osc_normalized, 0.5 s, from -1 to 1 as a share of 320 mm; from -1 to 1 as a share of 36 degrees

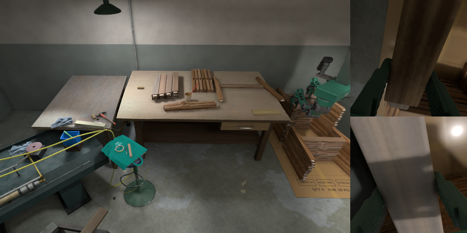R 477 -664 554, 0 0 -100, -82 58 0, 72. L 423 -230 553, 0 1 -100, -58 -81 0, 49. Base. Camera -590 2265 2122, 66 -44 -60, -56 -83 0

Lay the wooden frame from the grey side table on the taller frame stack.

[0.001, 0.000, -0.040, 0.000, 0.000, 0.000, -0.19, 0.000, -0.001, -0.038, 0.000, 0.000, 0.000, 0.24, -0.001, 0.000, 0.000]
